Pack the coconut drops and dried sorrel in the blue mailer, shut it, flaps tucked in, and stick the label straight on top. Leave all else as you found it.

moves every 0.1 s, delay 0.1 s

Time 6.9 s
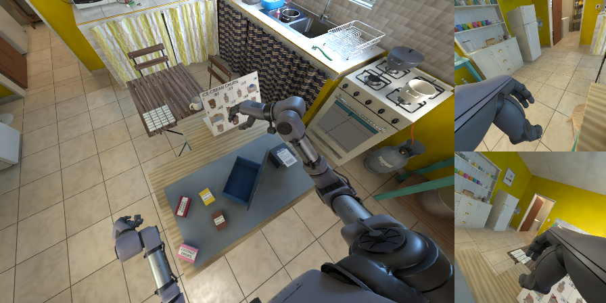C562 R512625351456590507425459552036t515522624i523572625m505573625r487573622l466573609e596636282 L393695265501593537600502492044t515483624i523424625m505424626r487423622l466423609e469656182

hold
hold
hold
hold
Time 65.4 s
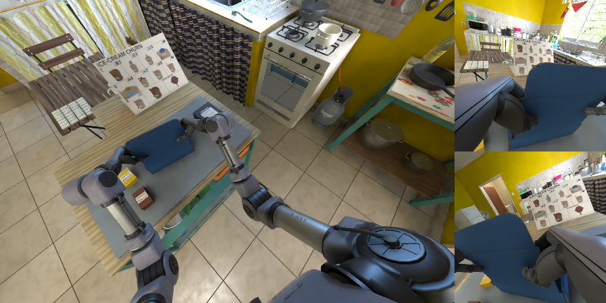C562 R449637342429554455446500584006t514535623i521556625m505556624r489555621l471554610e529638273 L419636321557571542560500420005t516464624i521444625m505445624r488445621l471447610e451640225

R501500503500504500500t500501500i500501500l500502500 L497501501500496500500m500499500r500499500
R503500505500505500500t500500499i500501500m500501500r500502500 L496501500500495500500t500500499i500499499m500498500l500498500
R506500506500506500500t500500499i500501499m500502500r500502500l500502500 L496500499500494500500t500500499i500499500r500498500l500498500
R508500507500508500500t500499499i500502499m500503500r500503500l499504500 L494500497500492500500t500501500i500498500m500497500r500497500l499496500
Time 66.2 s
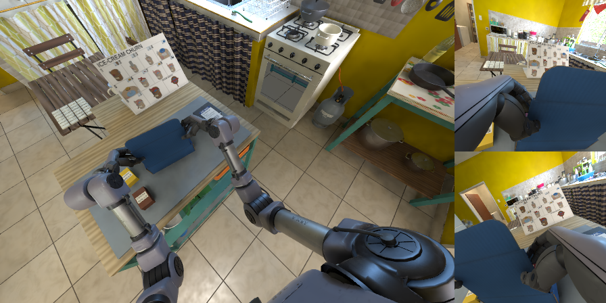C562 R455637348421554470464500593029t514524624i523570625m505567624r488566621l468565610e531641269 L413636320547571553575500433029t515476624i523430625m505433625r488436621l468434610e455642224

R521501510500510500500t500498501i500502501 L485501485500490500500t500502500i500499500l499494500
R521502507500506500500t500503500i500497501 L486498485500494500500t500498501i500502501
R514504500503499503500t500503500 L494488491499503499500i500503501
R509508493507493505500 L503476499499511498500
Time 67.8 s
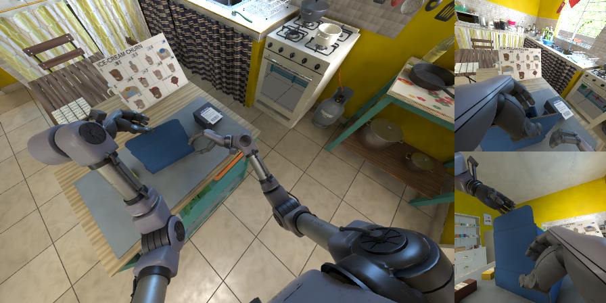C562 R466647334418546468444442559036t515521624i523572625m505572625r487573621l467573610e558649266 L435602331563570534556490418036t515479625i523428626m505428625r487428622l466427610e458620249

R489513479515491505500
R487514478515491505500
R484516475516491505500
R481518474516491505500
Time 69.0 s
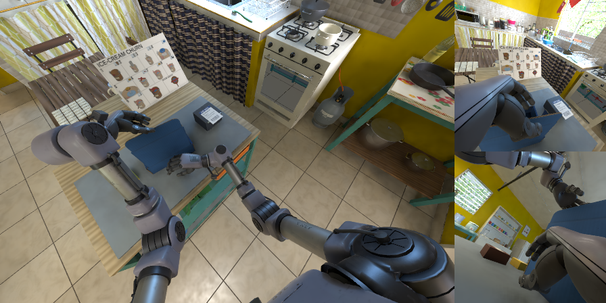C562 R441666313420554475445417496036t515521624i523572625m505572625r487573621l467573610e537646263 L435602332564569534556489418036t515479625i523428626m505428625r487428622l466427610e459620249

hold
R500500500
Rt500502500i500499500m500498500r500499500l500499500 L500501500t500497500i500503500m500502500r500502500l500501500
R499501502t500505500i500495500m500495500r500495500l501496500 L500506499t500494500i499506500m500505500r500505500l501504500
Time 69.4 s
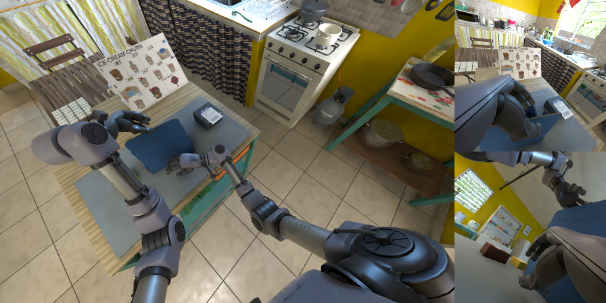C562 R441667313420555476444417495036t515521624i523572625m505572625r487573621l467573610e537645263 L435602332564569534556489418036t515479625i523428626m505428625r487428622l466427610e459620249

R497502504t500508500i499492500m500491500r501492500l502492500 L500512499m500505500r500505500
R497502505t500510500i499490500m500495500r501490500l502490500 L500518499t499494500i499506500m500505500r500505500l501504500
R497502505t500504500i500495500m500495500r500495500l501495500 L500520500t499495500i499506500m500505500r500505500l501505500
R497503504t500504500i500496500m500496500r500496500l501496500 L500519500t500495500i499506500m500505500r500505500l501506500
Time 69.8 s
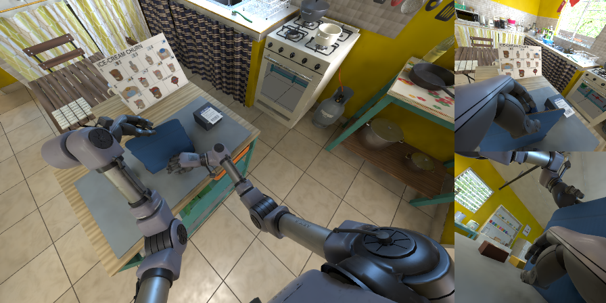C562 R440667315420555476444417495019t515530624i522563625m505565625r488564622l468564610e536644265 L435608331564569534556489418023t515472625i522435626m505434625r488434622l467431610e460623247

R497503504t500502499m500498499 L500514500t500495500i499506500m500505500r500506500l501506500
R497502505t501510497i500494498m500497498 L500508500t500495500i499506500m500505500r500506500l501506500
R497502505t500501500i500499500m500499500r500499500 Lt500495500i499507500m500505500r501506500l501506500
R497502504t500503499i500498499m500499500 Lt500494500i499507500m500505500r501506500l501507500
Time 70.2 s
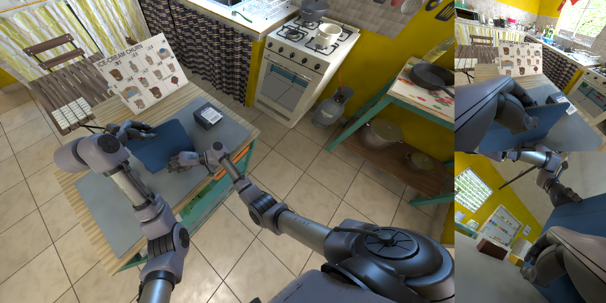C562 R438668316420555476444417495008t516536623i521558624m505561624r488561621l469561610e535643268 L435613331564569534556489418009t515466625i521443626m505441625r488441622l469439610e461626245

R497502504t500507498i500496499m500498500 Lt500494500m500505500r501506500l501507499
Rt500498501i500501501m500500501 Lt500494500i500504499m500505500r500505499l501506499
Rt500498501i500501501m500500501 Lt500496499i500504499m500501500r500502499
Rt500494502i500504501 Lt502486495i499508497m500502498r500503499l500501500
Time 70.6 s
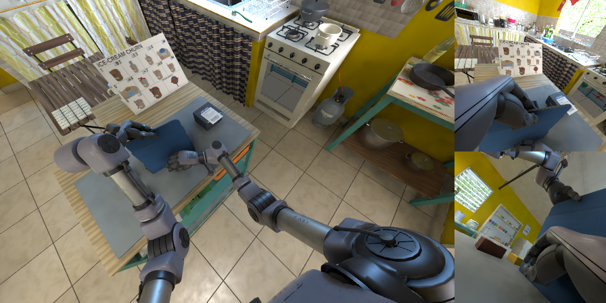C562 R438669318420555476444417495006t515538623i521558625m505560625r488561621l469561610e534641270 L435613331564569534556489418001t515463626i521448626m505446626r489446622l470446609e461626245

Ri500502500l500501500 Lt503475489i499513495m500504497r500504498
Rl500501499 L499501502497500499500t504469485i499517492m500506496r500505498l500502500
L497502503494500497500m500506497l500502499
L495503506491500494500t504471486l500503499
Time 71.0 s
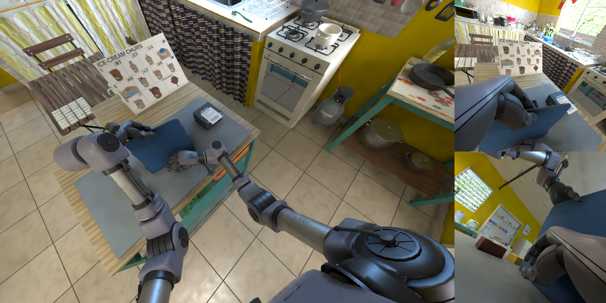C562 R438669318420555476444417495011t515534624i522560625m505560626r488561621l469561609e534641270 L435613332564569532555487418000t514460624i521449626m505447624r489446622l470446610e460625245

L494505507488500492500l500503499
L494506508486500490500l499501500
Rl500500501 L494508508485499490500
L494510507485499490500
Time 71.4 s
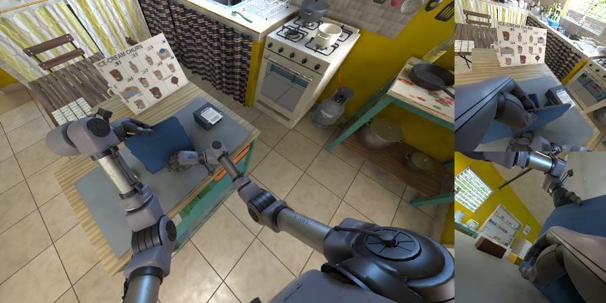C562 R438669318420555476444417495011t515534624i522560625m505560626r488561621l469561609e534641270 L433614335573565521552467421000t514461625i521450625m505447624r489446622l470446609e453619249

Rl500501501 L495512507484500490500t505470486i499515493m500504498l499502499
L495514506484500490500
L496516504484499490500
L497517503485499490500i499514494l499500500
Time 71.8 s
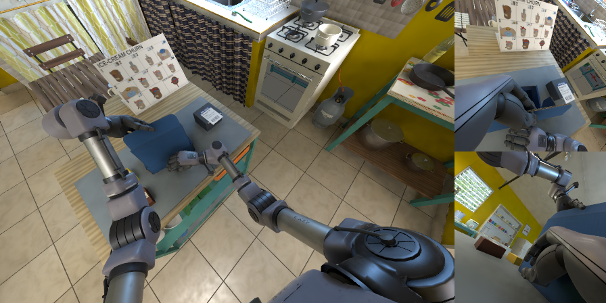C562 R438669318420555476444417495012t515534624i522560625m505560626r488561621l469561610e534642270 L431615339581558508546445430000t515462625i521450625m505448624r489447622l471446609e445608253

L498518502486499491500t503470486i499516493m500505498
L499516501489500494500
L500512500492500496500
Rl500501499 Lt502472487i498520491m500504498
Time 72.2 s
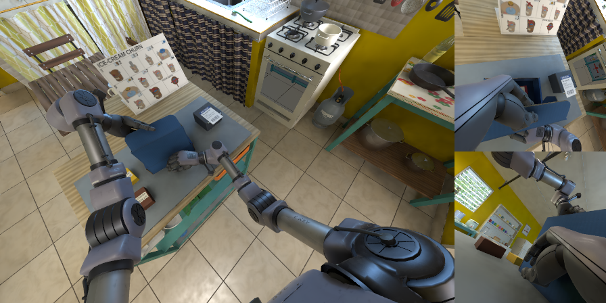C562 R438669318420555476444417495012t515534624i522560625m505560626r488561621l469562610e534642270 L430619340587548499539429442000t516460624i521448626m505449624r489450621l471446609e439597257

hold
L501505498499500500500
hold
hold
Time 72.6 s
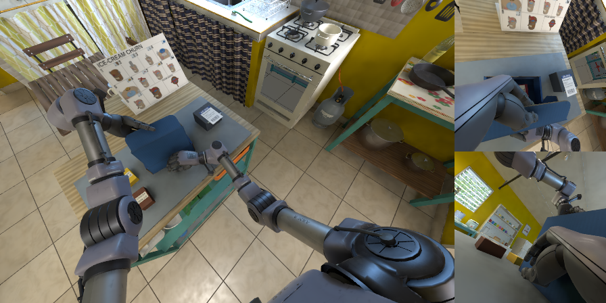C562 R438669318420555476444417495012t515534624i522560625m505560626r488561621l469561609e534641270 L429619340588547498538427443000t516460624i521448626m505449624r489450621l471446609e438594257

L498510501503500502500t501479491i499515493m500503498
Rl500501501 L496515504506500504500t500493497i500505498m500501499
L495518505t499500500i500499500m500499500r500499500
Rl500502501 L495519505502500502500t498500500m500498501l500499500
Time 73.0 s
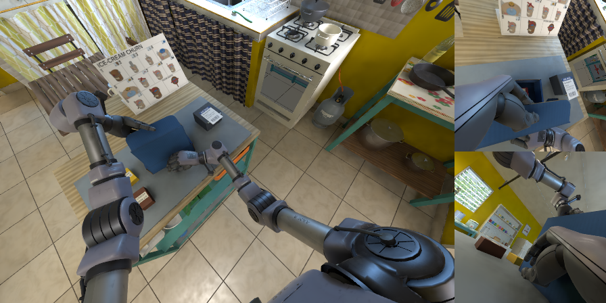C562 R438669318420555476444417495012t515534624i522560625m505560626r488561621l469562609e534641270 L428622342587550501540431440000t518463625i521447626m505450623r489451620l471446609e438596257

L497519504505500504500m500497501r500498500l500498500
L500519502508500507500t497496499i500501500r500498500
L501519501507500506500t497495498i500500499m500496500r500496500l499497500
Rl500501500 L502519501t495494497i500497498m500493501r499492501l499494500
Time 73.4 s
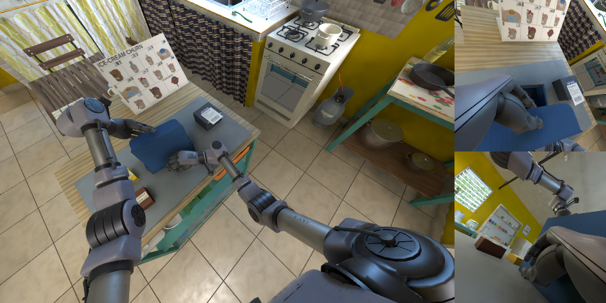C562 R438669318420555476444417495012t515534624i522560625m505560626r488561621l469562610e534642270 L426627344584555505544438435015t520474627i521441628m505447624r489448620l470444609e439598256

L502515500t494494496i501492497m500490501r499489501l499494500
L503508499t492496496i501486498m500492500r499488501l498492500
L502498499503500503500t492502496m500487499r499488500l498491501
L501486500506500505500t493508497i501491500m500487500r499488500l498489501
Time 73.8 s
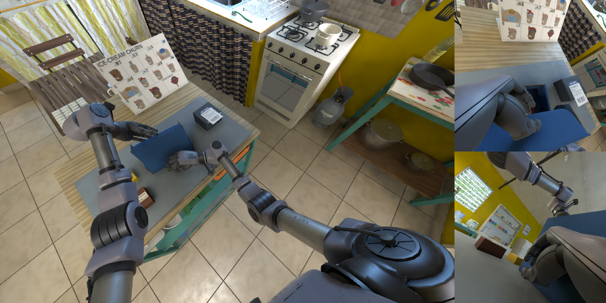C562 R438669318420555476444417495012t515534624i522560625m505560626r488561621l469563610e534641270 L426630344583556505545440434025t516474624i522431625m505436625r488435621l468436609e439600255

Rl500500499 L501474499509500507500t495513499i501493501m500487501r499489500l498488500
L501466499512501509500t497516500i501491501m500489501r499489500l497487500
L502465498514502510500t499517500i501491500m500490500r499489500
Rl500499500 L503469496513503511500t503507502m500495500l499495500
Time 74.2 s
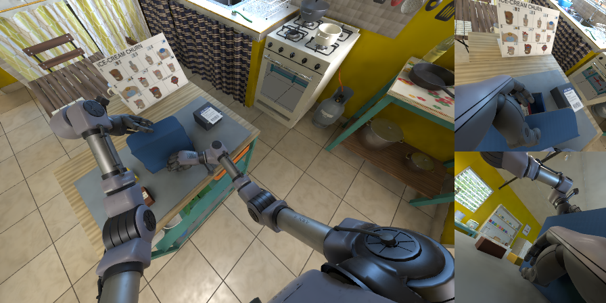C562 R438669318420555476444417495012t515534624i522560625m505560626r488561621l469562609e534641270 L426619344576563514550456426054t511489622i523420626m505419626r486421621l465420610e442606254

L504479491512504512500t504500502m500498500l499496500
L506486486510506513500t504496502
L511484477508507514500
L516480471506508514500
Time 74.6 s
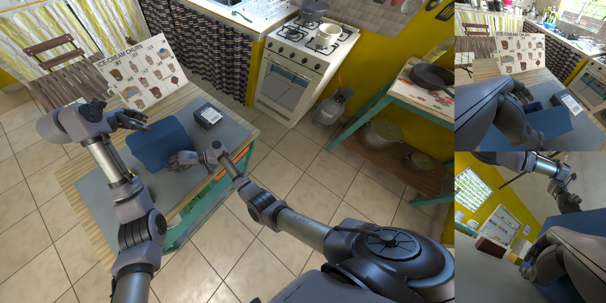C562 R438669318420555476444417495012t515534624i522560625m505560626r488561621l469561609e534641270 L427610339564574521551479417061t515492624i524416625m505415625r486415621l464415610e448612252

L517487474502510513500
L516498482499510512500
L510504491498508509500
L505507497498506506500
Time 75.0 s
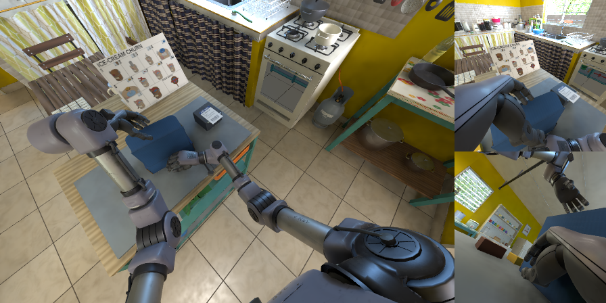C562 R438669318420555476444417495012t515534624i522560625m505560626r488561621l469561609e534641270 L434606330552584516543491410061t515491624i524416625m505415625r486415621l464415610e456616252

L501505500
L501502500
L500501500500501500500
hold
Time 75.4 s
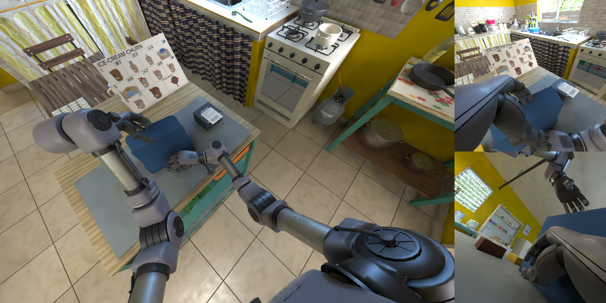C562 R438669318420555476444417495012t515534624i522560625m505560626r488561621l469561609e534641270 L434608329549586513540491409061t515491624i524416625m505415625r486415621l464415610e458616252

hold
Li501494500m500491500
Lm500489500
hold
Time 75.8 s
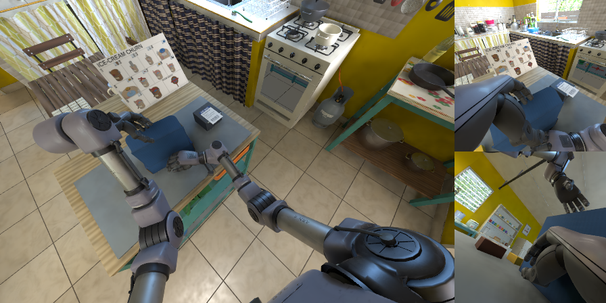C562 R438669318420555476444417495012t515534624i522560625m505560626r488561621l469561609e534641270 L434608329549586513539491408065t515491624i524412625m505410626r486415621l464415610e458616252

Li500497501
hold
Li500497500
Li500495500
hold
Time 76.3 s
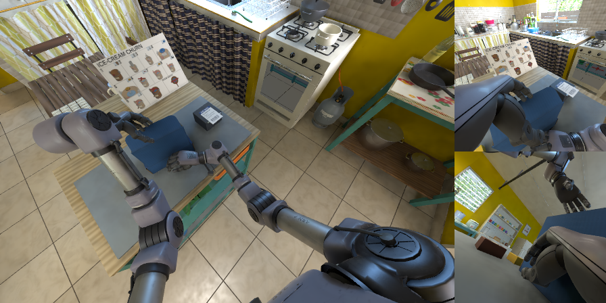C562 R438669318420555476444417495012t515534624i522560625m505560626r488561621l469561609e534641270 L434608329549586513539491408070t515491624i525407626m505405625r486415621l464415610e458616252

Li500496500
Li500497500
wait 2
L500507500500499500500
L499514502501498501500
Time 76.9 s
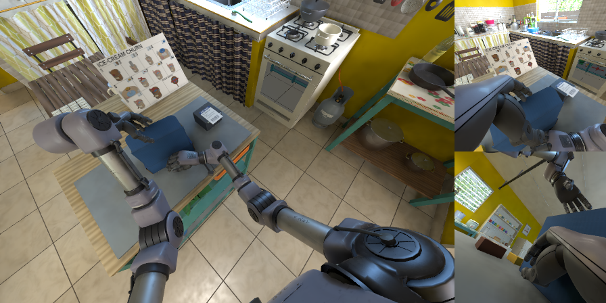C562 R438669318420555476444417495012t515534624i522560625m505560626r488561621l469561609e534641270 L434609329549586513539491408074t515491624i525400626m505405625r486415621l464415610e458616252

L495518509502499502500
L489518516503500502500
L485519520503500502500
L485519521504500503500
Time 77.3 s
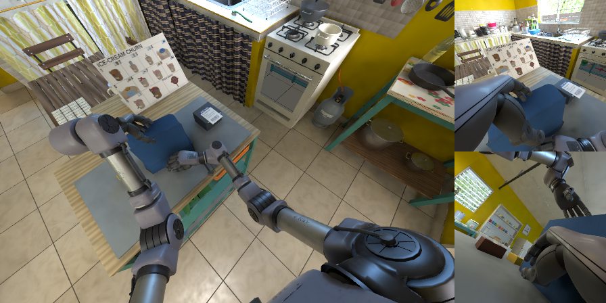C562 R438669318420555476444417495012t515534624i522560625m505560626r488561621l469561609e534641270 L431616334547587516540495409074t515491624i525401626m505404625r486415621l464415610e458618250

L486521520505499503500
L487523518506499503500
L489525515507499504500
L491526513507500505500
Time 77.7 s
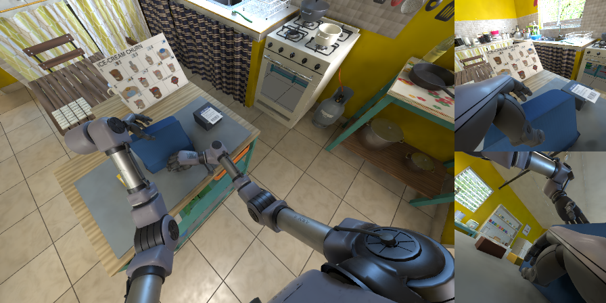C562 R438669318420555476444417495012t515534624i522560625m505560626r488561621l469561609e534641270 L425625343543588523541504409074t515491624i525401626m505404625r486415621l464415610e454619249

L493525510507500505500
L494523508507499505500t499498500
L496525505507499505500
L499525502506499504500l501501500
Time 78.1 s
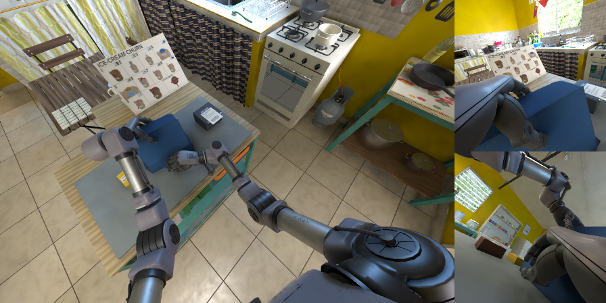C562 R437669318420555476444417495012t515534624i522560625m505560626r488561621l469561609e534641270 L421634347537588531540516409082t519499624i525401626m505404625r486415621l463412609e455622247

L501524499t495491501l501502500
L501523498i500498499l501502500
L502522497500499500500t494492500i500496498l501502501
L502522497498499499500
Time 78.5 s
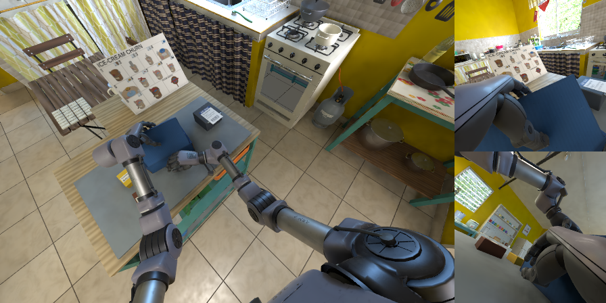C562 R438669318420555476444417495012t515534624i522560625m505560626r488561621l469561609e534641270 L421642348535587534539519410083t519499624i525399625m505404625r486414621l463411608e456626244

L501522499496500497500
L500526500494499496500
L500528501494498495500i500504502
L501528501495498496500
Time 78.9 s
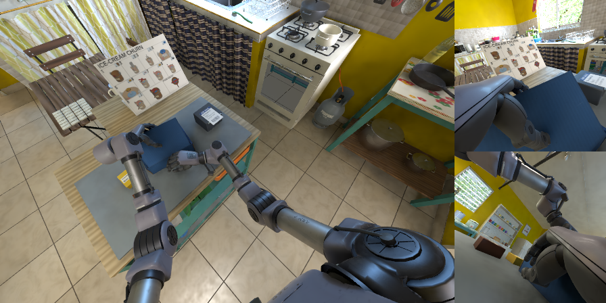C561 R437669318420555476444417495012t515534624i522560625m505560626r488561621l469561609e534641270 L420646349540588525539509408084t522498624i526396624m505403626r486413621l463411609e453623245

L500527502497498497500t492494500m500502499
L500524502500497498500i500502500m500503499
L502520500502497500500m500504499
Lm500504500
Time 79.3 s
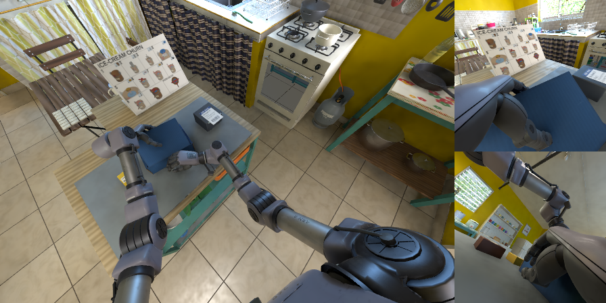C561 R437669318420555476444417495012t515534624i522560625m505560626r488561621l469561609e534641270 L419651351546587518539498408080t523498624i525401626m505405625r485410622l464413609e447615250

Lm500498501
hold
Lt494494500m500497501
Lt494493500m500499500
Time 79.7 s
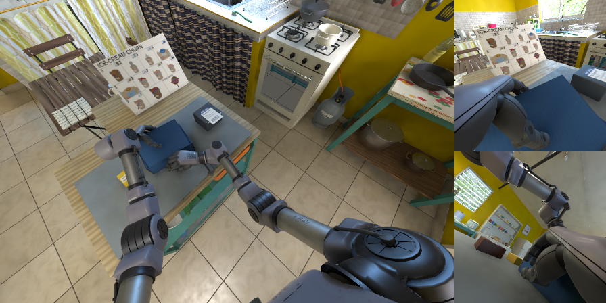C562 R437669318420555476444417495012t515534624i522560625m505560626r488561621l469561609e534641270 L419652351545587520540500408081t521498624i525401625m505404625r485411621l464413609e448616249

Lm500507500r501508500
Lm500512499r501511500
Lm500511500
Lt494492500m500511499r501507500
Lm500511498r500503500
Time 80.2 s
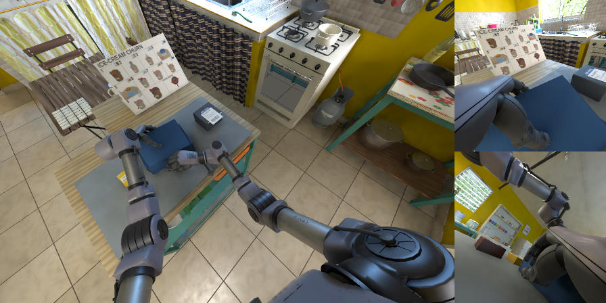C562 R437669318420555476444417495012t515534624i522560625m505560626r488561621l469561609e534641270 L419652351545587520540500408077t521498624i525401625m505411625r486416622l464413609e448616249

Lm500512498
Lr500503500
hold
Lm500501500
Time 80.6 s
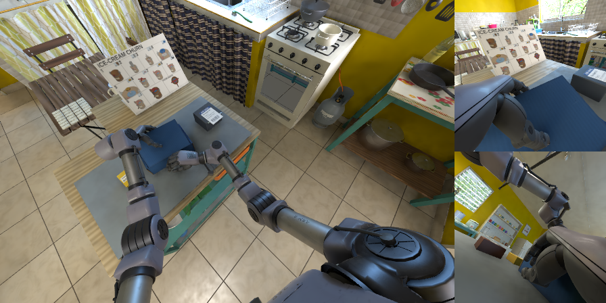C562 R437669318420555476444417495012t515534624i522560625m505560626r488561621l469561609e534641270 L419652351545587520540500408075t521498624i525401625m505416625r486418622l464413609e448617249

Lt494493500r500502500
Lr500504500
Lt493494500r501507499
Lm500504499r501508499
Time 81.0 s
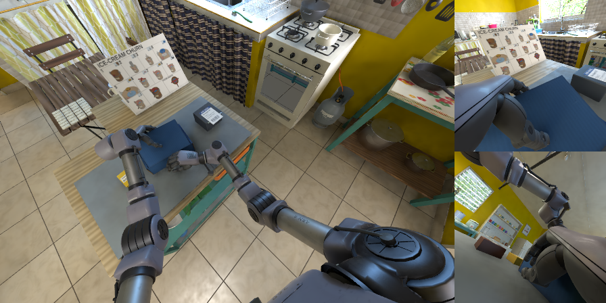C562 R437669318420555476444417495012t515534624i522560625m505560626r488561621l469561609e534641270 L419652351545587520540500408076t521498624i525401625m505414626r486419622l464413609e448617249

Lm500496500l499496499
Lm500491500r501506499l498490496
Lm500488500l498490496
Lm500496500l498492496
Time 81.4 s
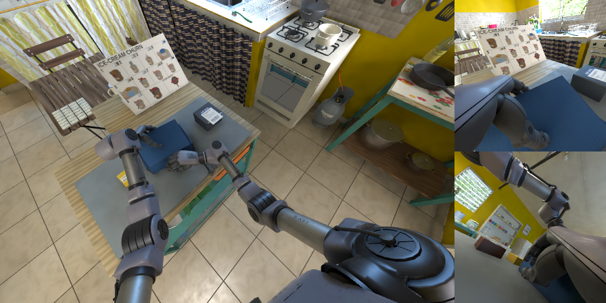C562 R437669318420555476444417495012t515534624i522560625m505560626r488561621l469561609e534641270 L419652351545587520540500408078t521498624i525401625m505411625r486421622l462407608e448617249

Lm500502500
L503507498l499495497
Lt493495500l499496498
Lm500501500
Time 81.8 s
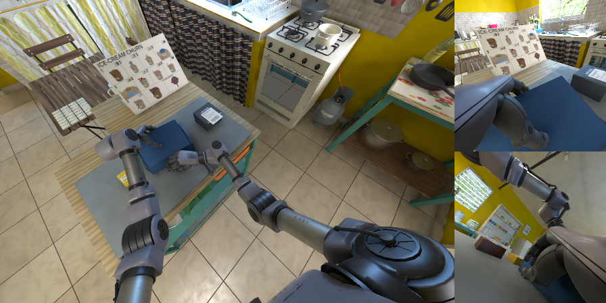C562 R437669318420555476444417495012t515534624i522560625m505560626r488561621l469561609e534641270 L419652351545587520540500408079t520498624i525401625m505408625r486420622l461402605e448617249

hold
Ll499496498
Lt493495500
hold
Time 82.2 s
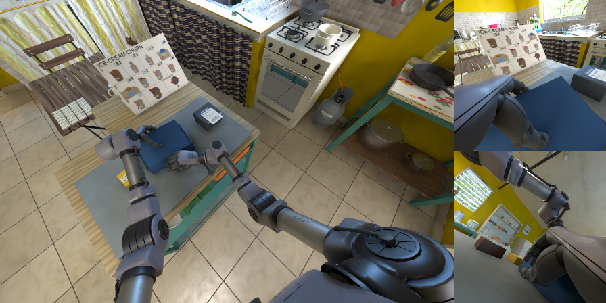C562 R437669318420555476444417495012t515534624i522560625m505560626r488561621l469561609e534641270 L419652351545587520541500409078t520497624i525401625m505408625r486420622l460397603e448617249

Lt493494500
Lt495496500r500505499
L502507498500500501500t498499500r500502500l500499500
L502508499499500500500t500501500r500499500
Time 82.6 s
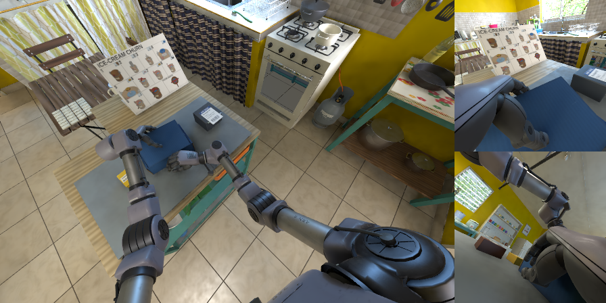C562 R437669318420555476444417495012t515534624i522560625m505560626r488561621l469561609e534641270 L419652351545587520541500409078t520497624i525401625m505408625r486420622l460397602e448617249

L502508499i500499500m500499500
L502507499500500500500t499502500i500498500m500498500r500501500
L503506498502500501500t498502500i500498500r500502500l500501500
L504504498506500504500t497504500i500497500m500496500r500501500
